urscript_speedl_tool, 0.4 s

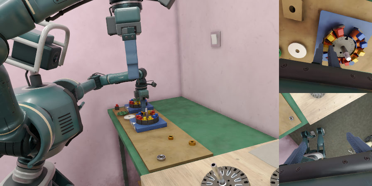R -19 55 469, 0 100 0, 3 0 -100, 110. L -13 376 1181, 0 100 0, 27 0 -96, 14. Base. Camera 465, -2 23 97, 100 10 0

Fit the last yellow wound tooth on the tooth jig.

speedl(in_tool([0.000, 0.000, 0.000, 0.00, 0.00, 0.00]), a=5) # right
rq_move(0) # right
speedl(in_tool([0.001, 0.000, 0.024, 0.00, 0.00, 0.00]), a=5) # left
rq_move(255) # left
set_base([0.000, 0.000, 0.000])
